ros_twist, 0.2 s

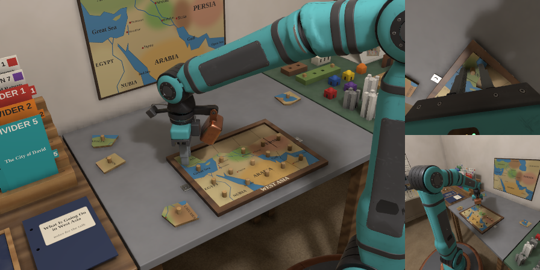R 392 401 26, 0 0 -100, 98 -21 0, 28. Camera -534 419 702, 83 -6 -55, -11 -99 -6

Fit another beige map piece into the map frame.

twist: {linear: {x: 0.007, y: 0.011, z: 0.081}, angular: {x: 0.00, y: 0.00, z: 0.00}}
gripper: {position: 0.031}
